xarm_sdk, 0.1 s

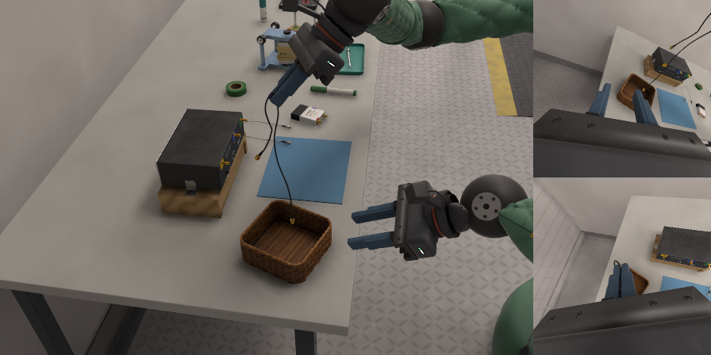R 889 307 1217, 65 26 -72, 37 -93 0, 2. L 747 472 1075, 87 -18 -47, -10 -98 19, 40. Camera 768 1096 1710, 15 -75 -64, -99 -13 -7
right.set_servo_cartesian([889.3, 306.9, 1217.4, -180.0, -44.2, 21.9])
right.set_gripper_position(13)
left.set_servo_cartesian([747.3, 472.1, 1075.3, 158.0, -59.7, 13.5])
left.set_gripper_position(306)

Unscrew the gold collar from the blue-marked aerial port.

right.set_servo_cartesian([889.2, 307.3, 1217.4, -180.0, -44.2, 21.9])
right.set_gripper_position(0)
left.set_servo_cartesian([747.1, 472.2, 1075.4, 158.0, -59.8, 13.6])
